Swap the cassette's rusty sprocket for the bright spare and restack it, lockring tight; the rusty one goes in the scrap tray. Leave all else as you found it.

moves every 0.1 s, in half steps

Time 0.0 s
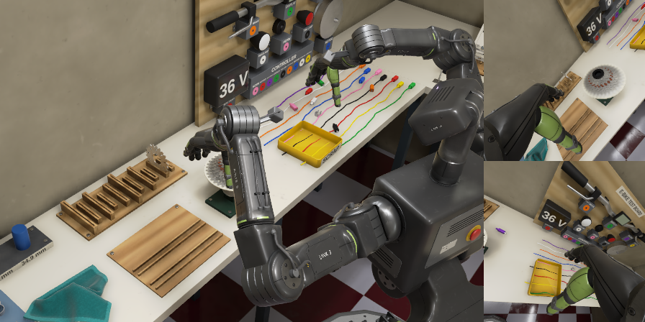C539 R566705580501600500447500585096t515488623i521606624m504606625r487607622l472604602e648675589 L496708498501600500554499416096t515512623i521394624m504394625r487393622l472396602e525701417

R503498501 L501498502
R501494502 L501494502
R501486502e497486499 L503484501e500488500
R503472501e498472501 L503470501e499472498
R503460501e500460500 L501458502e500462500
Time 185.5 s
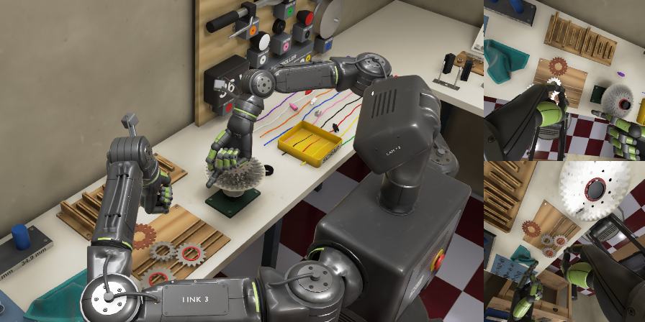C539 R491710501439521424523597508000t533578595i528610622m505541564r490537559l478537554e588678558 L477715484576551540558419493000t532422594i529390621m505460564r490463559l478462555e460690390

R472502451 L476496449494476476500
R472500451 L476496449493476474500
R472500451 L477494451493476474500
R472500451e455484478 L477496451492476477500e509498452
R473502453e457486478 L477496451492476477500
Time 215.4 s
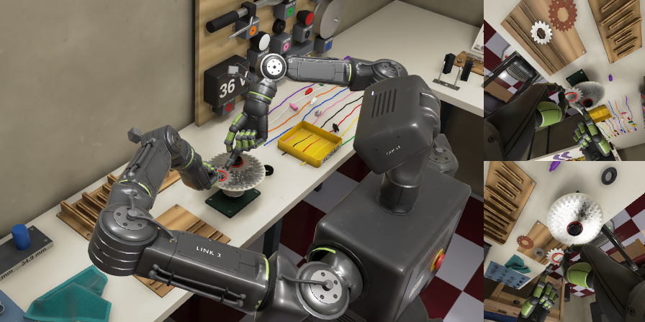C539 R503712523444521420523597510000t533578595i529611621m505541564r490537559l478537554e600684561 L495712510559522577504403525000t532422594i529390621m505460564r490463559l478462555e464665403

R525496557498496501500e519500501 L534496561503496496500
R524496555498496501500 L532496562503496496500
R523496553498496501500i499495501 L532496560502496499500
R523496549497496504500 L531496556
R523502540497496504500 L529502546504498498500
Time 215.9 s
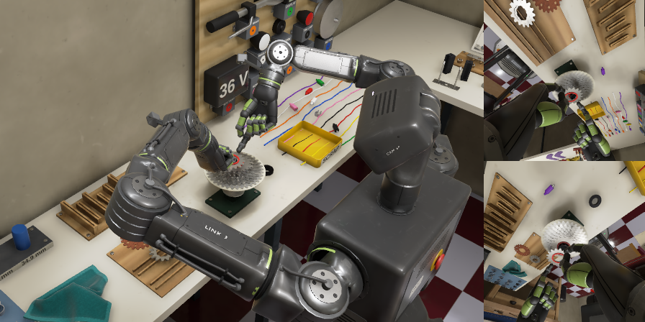C539 R511712540447521418522597510000t533578595i529611621m505541564r490537559l478537554e605684561 L503713527557522579503403525000t532422594i529391621m505460564r490463559l478462555e467664420

R519504528i499494502 L525504534504498498500
R513506516 L519506524
R507504505 L512504514
Ri500493503 L507500505i500504502
R499496494
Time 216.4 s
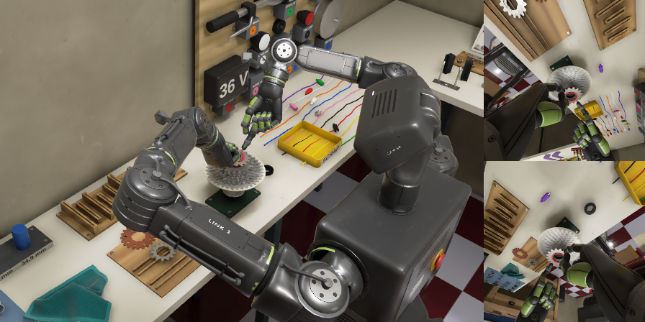C539 R513714545447521418522597511000t533578595i529610621m505541564r490537559l478537554e608686561 L506715531556522580502403525000t532422594i529389621m505460564r490463559l478462555e469665425

hold
Li500504501
Ri499494502
Li500505501
Li500506502
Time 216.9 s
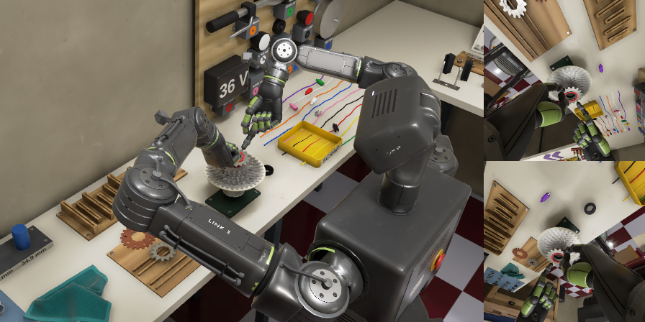C539 R514713545447521418522597511000t533578595i529609622m505541564r490537559l478537554e608686561 L506715532556522580502403525000t532422594i529389621m505460564r490463559l478462555e469665425

R498496492500500500500 L502496499505500497500i499507502
R497496490502500499500 L501498497507500496500
R494496488504500498500i499495501 L500498496507502496500
R494496488504500498500 L500498496506502495500i499506502
R495496487504498498500 L500500496510500493500
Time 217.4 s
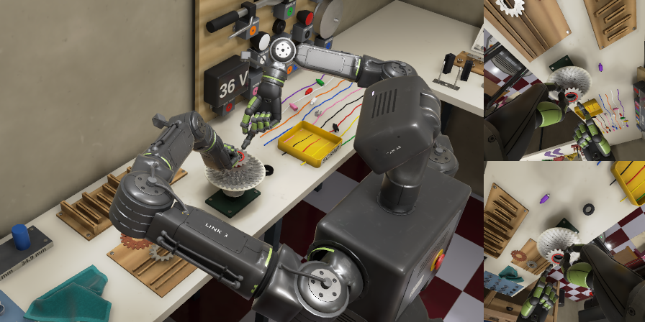C539 R513714544447526419525596514000t533578595i529609621m505541564r490537559l478537554e607685561 L505715531557518580500402522000t532422594i529391621m505460564r490463559l478463555e468667424

R495498487505498497500 L500504496511500492500
R493498486507500496500 L500504496511500494500i500506503
R493500486505500497500 L501504497511500494500
R497500490502500499500 L502502499i500506502
L504500503i499505502
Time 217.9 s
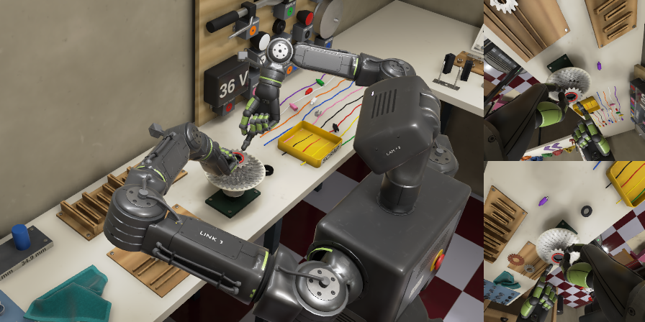C539 R512714543448532421528594519000t533578595i529610621m505541564r490537559l478537554e605683561 L504717530557511581497401516000t532422594i529391622m505460564r490463559l478462555e465671421

R500498496 L507498505
R500498496 Li499505502
R501500497 L507496505502500499500i500505502
R502500499495500503500i500494502 L508494507500500500500
R504500500490500507500i500494502 L509492509495502503500i500505501e510486519
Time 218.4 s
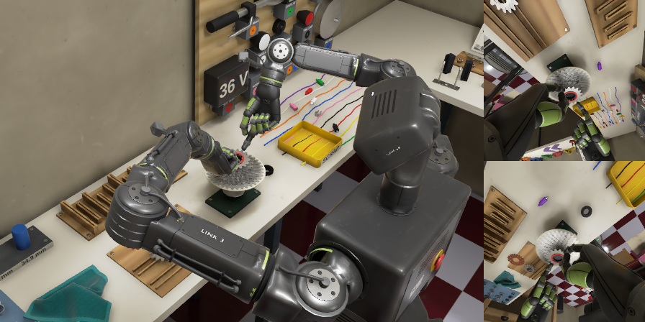C539 R513715544448530420527594518000t533578595i529609621m505541564r490537559l478537554e605684561 L505717531557514581498402518000t532422594i529388621m505460564r490463559l478462555e466671422

R505502502487500509500 L510492511491502505500e515478524
R503502501487498509500i499495502 L510492506494500505500i499506502
R501502497490498507500 L506494503496500505500i499509503
R499500494494500505500i499497502 Li499510503
R498498492 Li499510503
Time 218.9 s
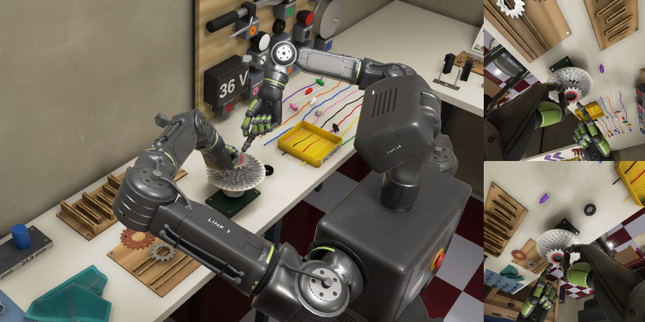C539 R514716545447522418522597511000t533578595i528610622m505541564r490537559l478537554e608686561 L506717532557522579503403525000t532422594i529390621m505460564r490463559l478462555e469665426

Ri500496501
Ri500497501
Li499508503
R499500494i500495502 L505498502
R499504494i500496501 L505502502
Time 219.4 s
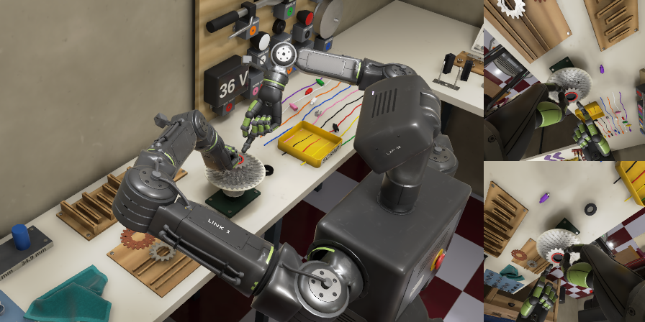C539 R513716545447521418522597511000t533578595i529611621m505541564r490537559l478537554e608687561 L505717531557522579503403525000t532422594i529392622m505460564r490463559l478462555e469665426

R500504496 L505504502i499506502
R501502497i500495502 L505504502
R502502499i500494502 L507502501
R502500499 L504500500i499505501
R504498500 L503498496i499504501
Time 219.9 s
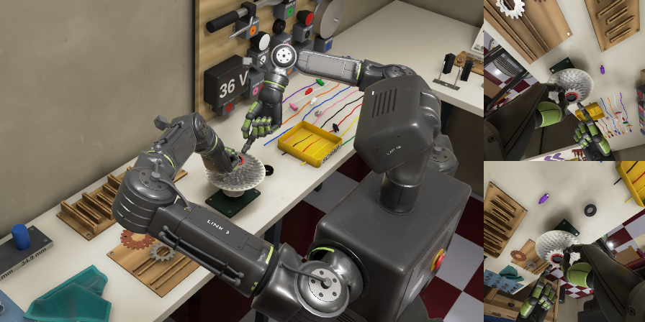C539 R514718545447521418522597511000t533578595i529607622m505541564r490537559l478537554e608687561 L505718531557522579503403525000t532422594i528393622m505460564r490463559l478462555e469666426

R504496500 L502498495
R504494503i500502499 L502496495
R504492503i500504499 L499492494
R502490499i500504499 L500488496i500501501
R500488496 L501486497
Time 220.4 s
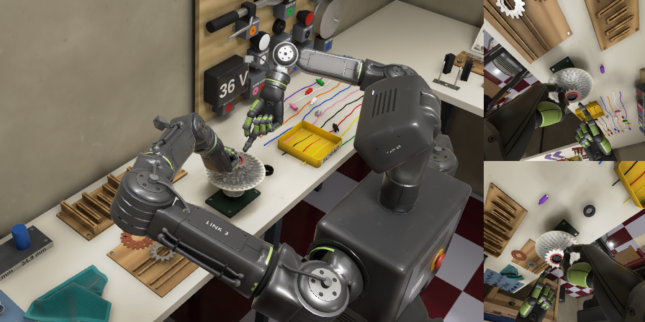C539 R515717546447520418522597510000t533578595i529609622m505541564r490537559l478537554e609687561 L505717531557521579502403524000t532422594i528394623m505460564r490463559l478462555e468666425

R500488496 Li500499500
hold
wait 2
Li500499499
hold
R499498494 L499496494i501498499
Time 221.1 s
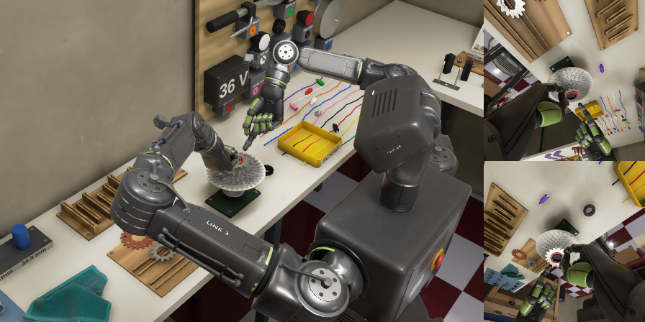C539 R515715546447520418522597510000t533578595i529610622m505541564r490537559l478537554e609687561 L505716531557521579502403524000t532422594i528392622m505460564r490463559l478462555e468666425

hold
hold
R500498496
hold
hold
R498492492500504500500 L497492495500504500500
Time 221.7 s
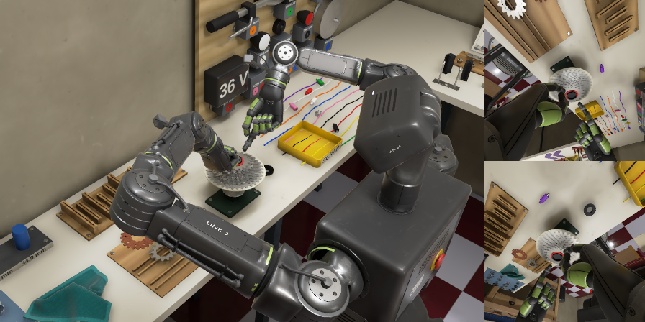C539 R514715545447520418522597510000t533578595i529610622m505541564r490537559l478537554e609687561 L505716530557521580502403524000t532422594i529391621m505460564r490463559l478462555e468666424

R493482483500512500500 L491484491500510500500
R479478464500514500500e497482499 L475480475500514500500
R460482442500512500500 L459480452500514500500
R446486427500508500500 L444486432500510500500
R440492421500506500500 L438494424e481508429
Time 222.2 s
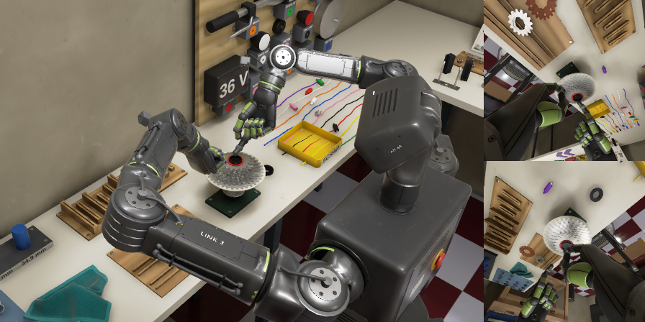C539 R506712535439520424523597507000t533578595i529610622m505541564r490537559l478537554e605684561 L497712521565521573504403524000t532422594i529391621m505460564r490463559l478462555e465669416

R439498419 L437498422e484508427
R439498419500502500500 L439498422501502502500e487512428
R440498421 L439498422e491514430
R440498421500502500500 L439498422500502500500e494516433
R440500421 L439502422500504500500e498514440
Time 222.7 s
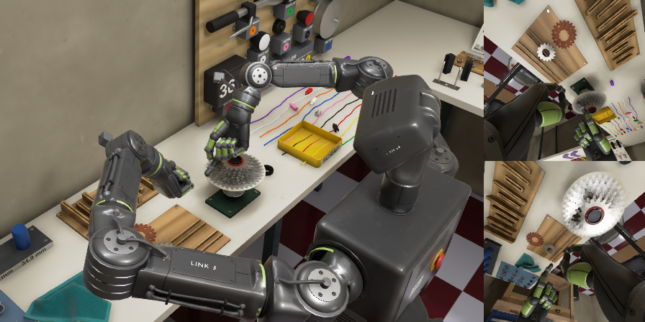C539 R490712515437520425523597507000t533578595i529610622m505541564r490537559l478537554e588681558 L481712502566521572505403523000t532422594i529391621m505460564r490463559l478462555e462672395

R439504422501502502500 L437506422
R443520426 L440520428500502500500
R451540433500502500500 L448540435
R462562450 L461562451
R477580469498502501500 L477580469
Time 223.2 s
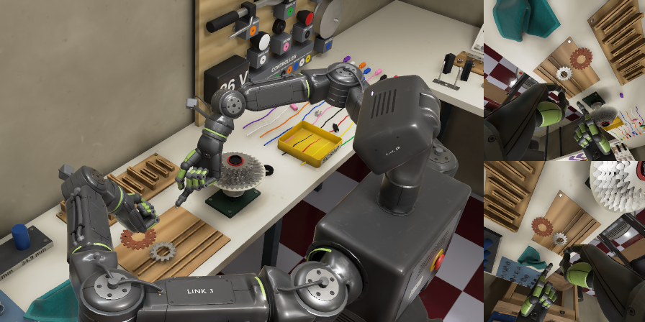C539 R473721494436521426523597507000t533578595i529610622m505541564r490537559l478537554e571683551 L464721481567520571505403523000t532422594i529391621m505460564r490463559l478462555e462679381

R490590485498502501500e482542491 L490590485e495534503
R500592496 L498592496e495528512
R504576500 L503576501e494530514
R504556500 L503556501e497524508
R502530499 L502530499
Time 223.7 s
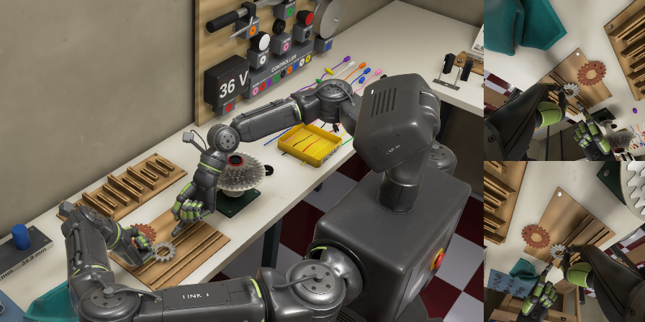C539 R472741492436520426523597506000t533578595i529610622m505541564r490537559l478537554e568694550 L463742479568520571505403523000t532422594i529391621m505460564r490463559l478462555e461687382

L504512498
R503496501
hold
hold
hold
L503496501
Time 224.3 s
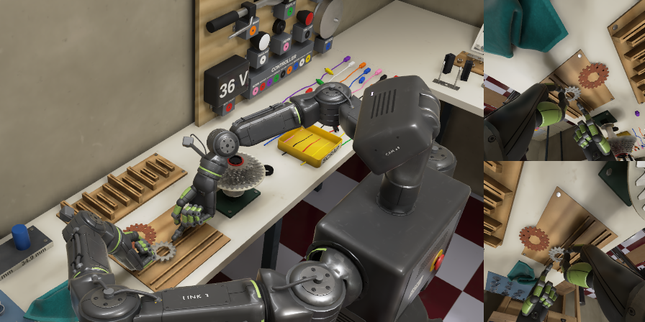C539 R472744492436520426523597507000t533578595i529610622m505541564r490537559l478537554e568695550 L463745479567520571505403523000t532422594i529391621m505460564r490463559l478462555e461688382

R505496504 L505496504
L505496504500502500500
hold
hold
hold
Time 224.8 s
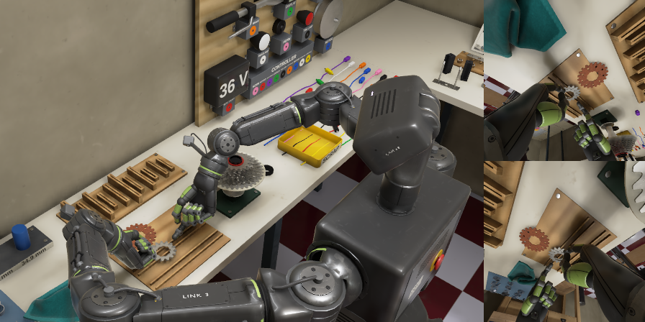C539 R472744492436520426523597507000t533578595i529610622m505541564r490537559l478537554e568695550 L463745479568520570505403523000t532422594i529391621m505460564r490463559l478462555e461688383

R504506498 L504506498
R504514498 L504514498
R504516498 L502514499
R501510497 L503510501
R500504496 L506504503
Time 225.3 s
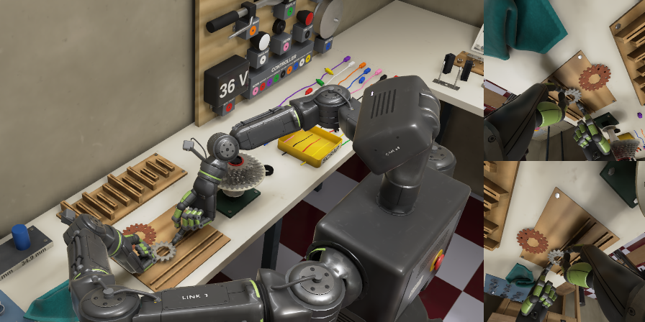C539 R472748492436520426523597507000t533578595i529610622m505541564r490537559l478537554e568697550 L463748479568520570505403523000t532422594i529391621m505460564r490463559l478462555e461689383

R498500496 L507498505
R498498496 L507496505
R499498494 L508496507
R498498492 L510498506
R498496492 L510498506
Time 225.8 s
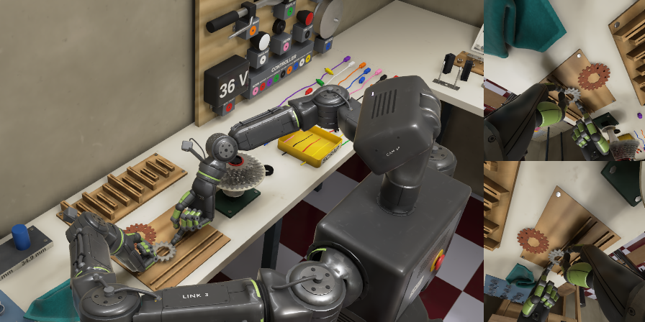C539 R471747491436521427524597507000t533578595i529610621m505541564r490537559l478537554e567697549 L464748480568521571506403524000t532422594i529389621m505460564r490463559l478462555e461689384

R499494494 L507496505
R500492496i500499500 L506492503i499501501
R501488497 L506488503i499501501
R503486496 L505488502
Ri499497501 L504490500
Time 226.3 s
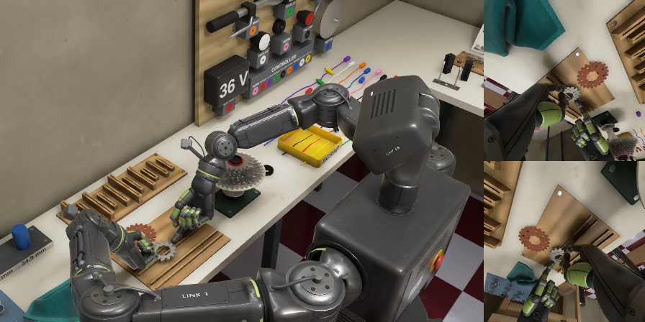C539 R471746491436521426524597507000t533578595i529612620m505541564r490537559l478537554e566696549 L464746480568521570506403524000t532422594i528387621m505460564r490463559l478462555e461688384

Ri499496501 Li500503501
R502496499
Ri500496501 Li500504501
Li500505502
R501496497i500496502 Li500506502
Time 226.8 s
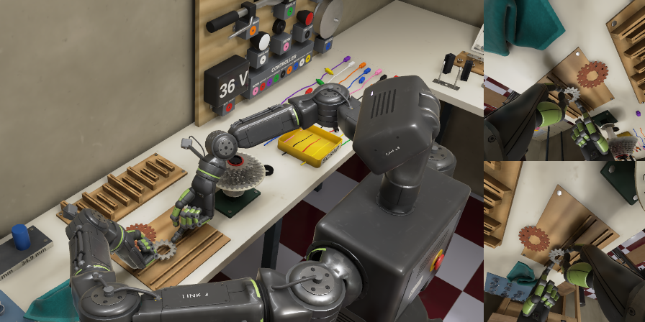C539 R471745491436521426523597507000t533578595i529611620m505541564r490537559l478537554e567696549 L464746480568521570505403524000t532422594i529388621m505460564r490463559l478462555e461688384

R501486497 L504488500i500506502
R501474497 L504476500i500506502
R501460497i499495502 L505460502502498499500
R502450499498498501500i499495502 L505450502i500505502
R502440499i499494502 L507440501500498500500
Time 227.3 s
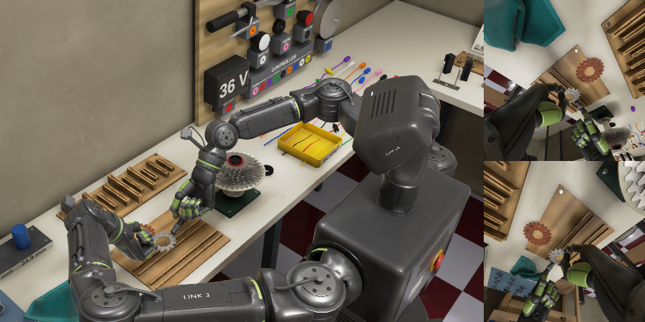C539 R471737491436521426524597507000t533578595i529611621m505541564r490537559l478537554e567692549 L464737480567521571505403524000t532422594i529390621m505460564r490463559l478462555e461686382

R502434499499496503500e499468498 L508432503e503472494
R504430498499496503500 L509430504502498499500e504468495
R506430503499496503500 L511432508502498499500
R510434511498496501500 L516434514502498499500
R517438520498496501500 L525438523502496499500i499504501
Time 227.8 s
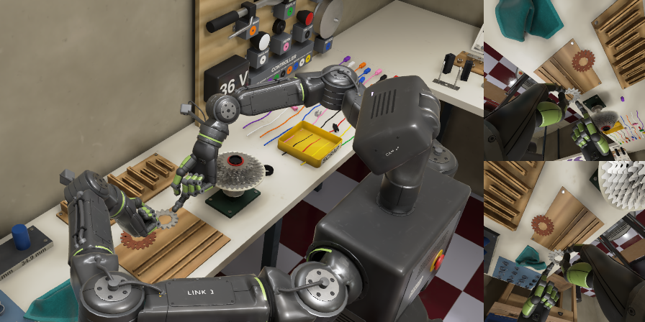C539 R472721492438522424524597508000t533578595i529610621m505541564r490537559l478537554e568683550 L465722481565522573505403525000t532422594i529391622m505460564r490463559l478462555e462678381

R526448532499494503500 L533448532502496499500
R534458539497494504500 L540460542502496499500
R538470546496494502500i500496502 L544470549502496499500
R541482548498494501500 L547482552502496499500
R542492550e541502517 L548490554504496498500e498486539
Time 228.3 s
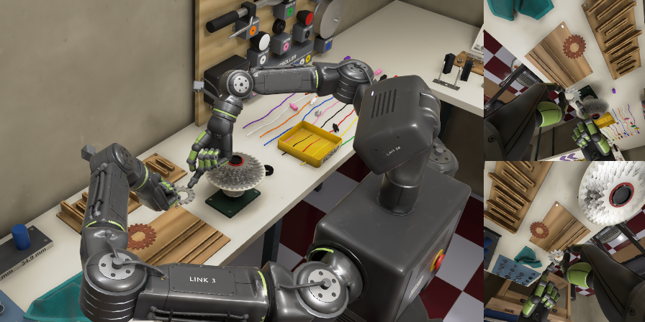C539 R482712505442521421523597509000t533578595i529610622m505541564r490537559l478537554e578682555 L475713494562522576504403525000t532422594i529391621m505460564r490463559l478462555e462673387

R542496550498496501500e542504516 L547494555504496498500e500484543
R541496548499494503500e540508515 L547496552502496499500e500488547
R541496548499494503500i499496501 L547498552502496499500e501488549
R541496548498494501500 L546498553502494499500
R541498548 L546496553
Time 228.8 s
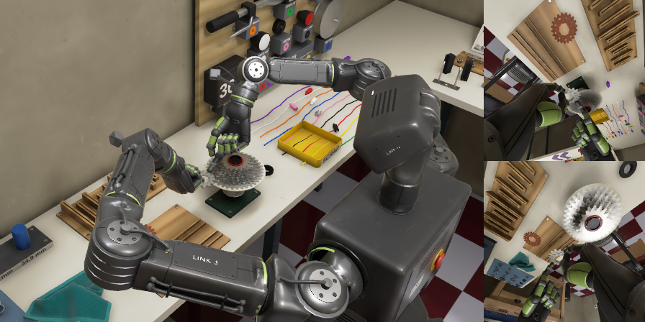C539 R492712518445521419522597510000t533578595i529610621m505541564r490537559l478537554e589683559 L486712506559522578503403525000t532422594i529390621m505460564r490463559l478462555e462669399

R541498548498496501500 L548496554502496499500
R541496548498494501500i499495502 L547498552502496499500
R540496547498494501500 L546498553504496498500i500504502
R540496547498496501500 L545496551504494498500
R540498547498496501500 L545496551e518484556
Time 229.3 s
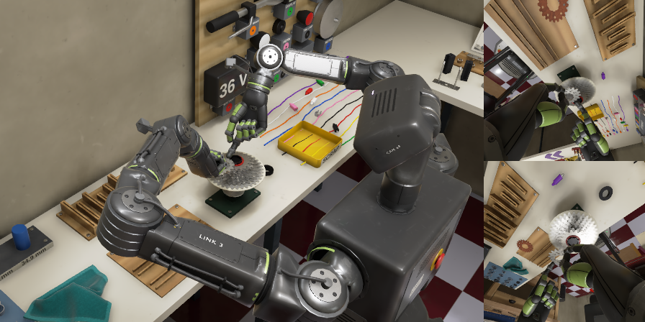C539 R504711534448521417522597511000t533578595i529610621m505541564r490537559l478537554e599685561 L498712522555522581502403525000t532422594i529389621m505460564r490463559l478462555e465666413

R538498546498494501500 L544496549502496499500
R533500537 L538500543502496499500i500504502
R526504529 L529504534
R519506519 L522506525i500504501
R512506510e509498500 L516506517i500504501
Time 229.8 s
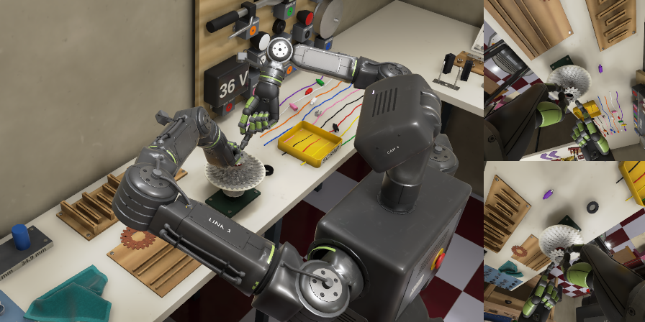C539 R512713543450521416522597511000t533578595i528610622m505541564r490537559l478537554e605686561 L506714532553522582501403525000t532422594i529388621m505460564r490463559l478462555e469663425

R505502502i500495501 L508504507
Li499506502
hold
Li499507502
Li499507502
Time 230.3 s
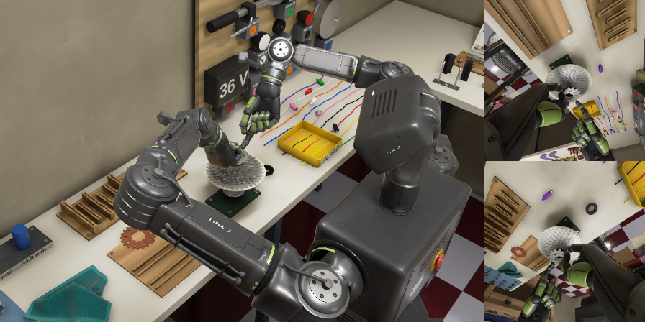C539 R513713544450521416522597511000t533578595i529609621m505541564r490537559l478537554e605685561 L507714532553522582501403525000t532422594i529389621m505460564r490463559l478462555e470664426

hold
Ri499495502
hold
R500498491 L502498499504500498500
R496500488500500500500 L499500498505502497500
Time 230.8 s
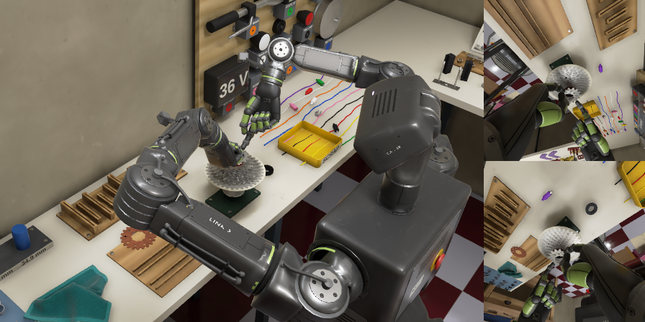C539 R513713544450521416522597512000t533578595i529610621m505541564r490537559l478537554e605685561 L507715532554521582501403525000t532422594i528390621m505460564r490463559l478462555e470664426

R495500487502502499500i500495502 L495500496507504496500
R495500487504502498500 L495500496509504495500
R495500487505502497500 L495502496509502495500
R494500485507502496500i499495502 L497504495511502494500
R494500485507500496500 L497506495511500494500
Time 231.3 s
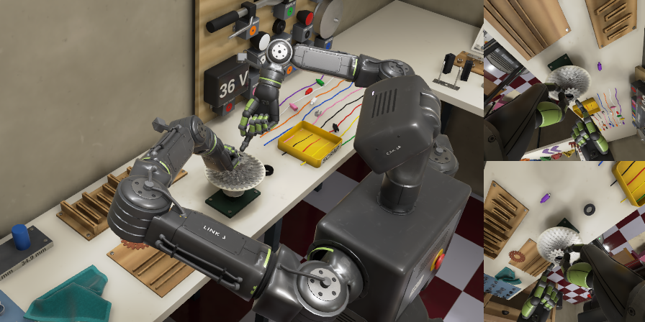C539 R512715542449529419526595517000t533578595i529611621m505541564r490537559l478537554e605684561 L505716531556515581498402519000t532422594i528390621m505460564r490463559l478462555e467668423

R494500488505500497500 L497506495511500494500
R494500489504500498500 L501504497509500495500i500505502
R498500492i499494502 L503502501
R502500495 L504500503
L506500503
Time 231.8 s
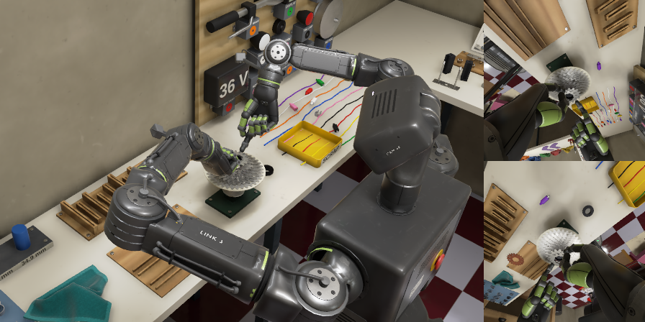C539 R511715542449532420528594520000t533578595i529609622m505541564r490537559l478537554e604683561 L505717531556511582496401516000t532422594i529391622m505460564r490463559l478462555e466671422

R501500497 L507498505
R502502499495498503500 L508496507500502500500
R502502499491498505500 L506496508496500502500i500505502
R503502501487500509500 L509494509494500505500i500505502
R504502500487500509500 L509494509492500506500
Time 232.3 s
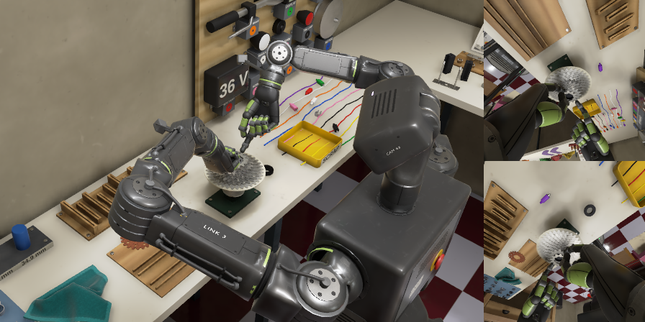C539 R512716543449527418525595516000t533578595i529610622m505541564r490537559l478537554e605685561 L506717532556517581499402521000t532422594i529390621m505460564r490463559l478462555e467669424

R504502498489500508500 L505494506494500505500
R500502496491500505500
L503496501500500500500
L502496499
hold
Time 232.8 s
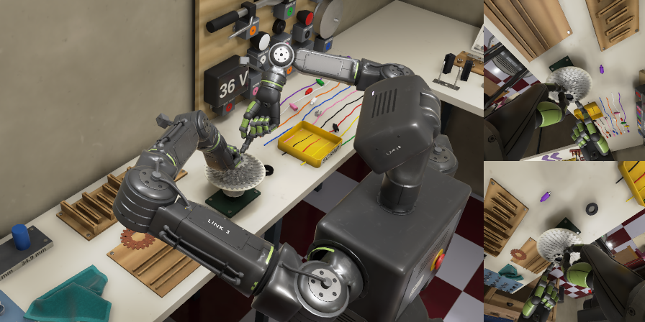C539 R513717544448521417522597511000t533578595i529609622m505541564r490537559l478537554e606687561 L506717532555522581502403526000t532422594i529390622m505460564r490463559l478462555e469666427

Ri499496501
hold
R502496495 L504498500
R504496498
R504496500
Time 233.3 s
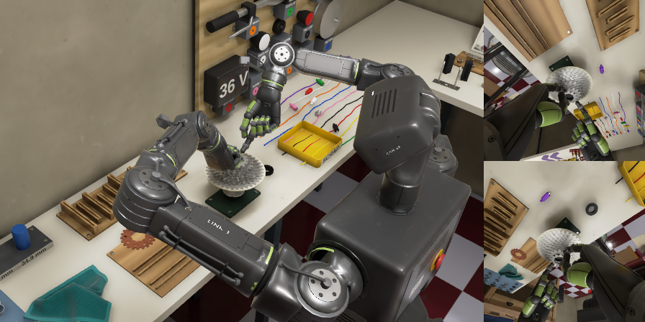C539 R513716544448521417522597511000t533578595i529608622m505541564r490537559l478537554e607687561 L506717532555522581502403525000t532422594i529390622m505460564r490463559l478462555e469666427

R504498500 L501498497
R505498502 L499498494
R505496502 L499496494i499505501
R504494503i500501500 L499494494
R503492501i501503499 L499490494i499502500
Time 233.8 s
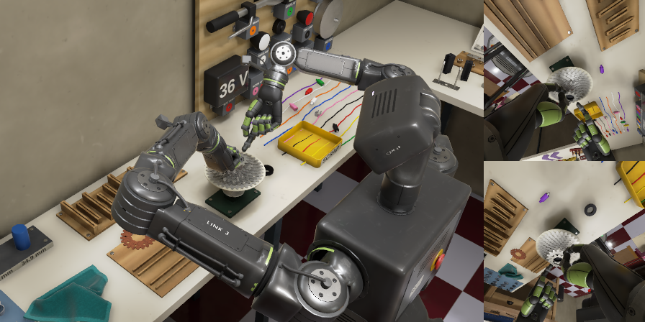C539 R514716545448520417522597510000t533578595i528607622m505541564r490537559l478537554e607687561 L506717531555521581502403525000t532422594i529395623m505460564r490463559l478462555e469666426

R501488497i501503499 L498488496i499501500
R500488496 L499488498i499499500
Ri500501500 Li500496499
Ri500501500 Li501496499
hold
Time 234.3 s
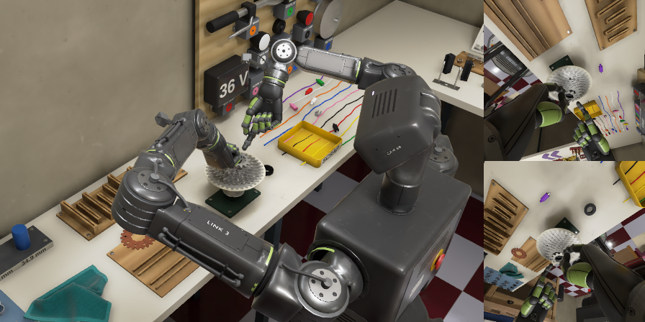C539 R514714545448520417522597510000t533578595i529610622m505541564r490537559l478537554e607686561 L506715532555521581502403524000t532422594i529391622m505460564r490463559l478462555e469666425

hold
Li500499500
hold
R499496494 L499498494
L498498492
R499498494
R500498496
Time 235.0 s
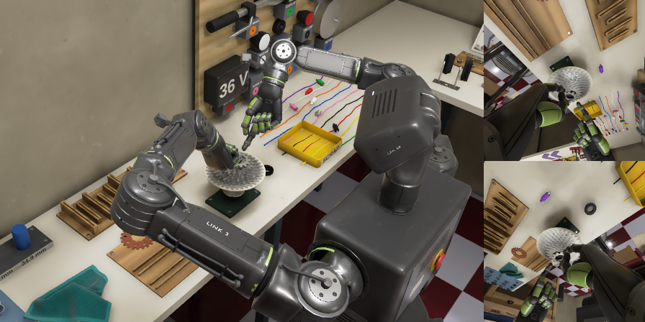C539 R514714545448520417522597510000t533578595i529610622m505541564r490537559l478537554e607686561 L505715531555521581501403524000t532422594i529390622m505460564r490463559l478462555e468666425

hold
hold
R501498497501504502500 L499498498502504499500
R502498495501508502500 L497498499502510499500
R504496491500516500500 L496498500500516500500e498516510
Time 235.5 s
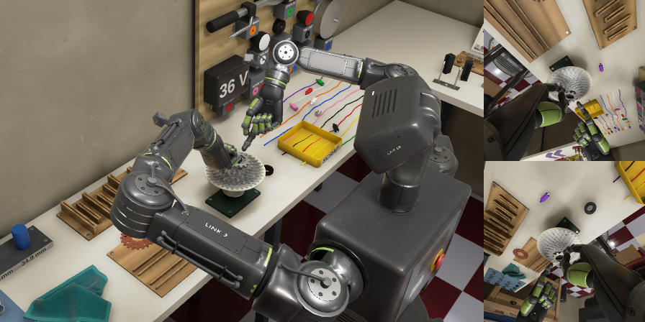C539 R514714545446520419521597510000t533578595i529610622m505541564r490537559l478537554e609687561 L505715531558520579502403524000t532422594i529390622m505460564r490463559l478462555e468668425

R506496490500522500500 L495498503500524500500
R508496489500526500500 L493498504500528500500
R508498489500528500500 L491498505500528500500
R507496487500530500500 L491498505501528502500
R507496487500530500500 L491498505501528502500
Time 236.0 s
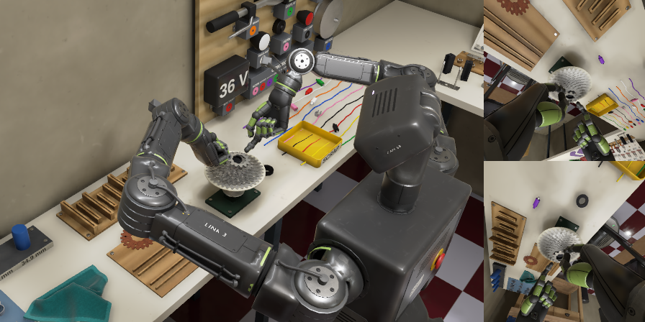C539 R515714543425520437523597503000t533578595i529610622m505541564r490537559l478537554e619686561 L504715532577521560509403523000t532422594i529390622m505460564r490463559l478462555e469674431

R507496487500528500500 L493498504500528500500
R507498487500526500500 L493498504500528500500
R505498488500522500500 L493498504500524500500
R504498491500518500500 L495498503502518499500e516522530
R503496494500512500500 L498502501502510499500
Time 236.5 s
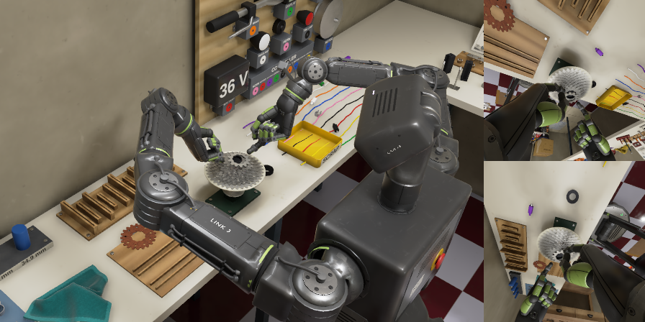C539 R516714541414520453523597498000t533578595i529610622m505541564r490537559l478537554e626686559 L502715533588521542513403520000t532422594i529390622m505460564r490463559l478462555e473680441

L500508500500504500500
R500498496 L504506498
R498500496502500499500 L505502497
L504498498
L504498500
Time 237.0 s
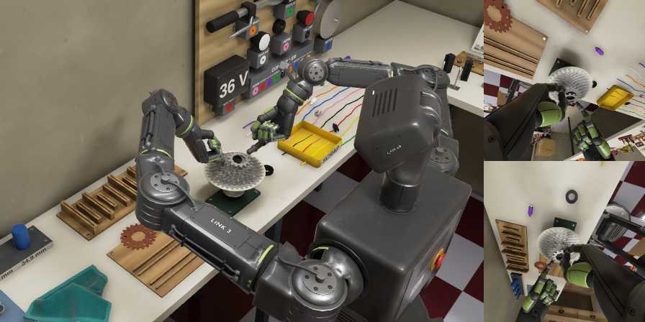C539 R515714541413520455524597498000t533578595i529610622m505541564r490537559l478537554e626686559 L503717534589521541513403520000t532422594i529390622m505460564r490463559l478462555e474681442

L506498499
R501496497 L506498499
L506498499
L507498501
hold
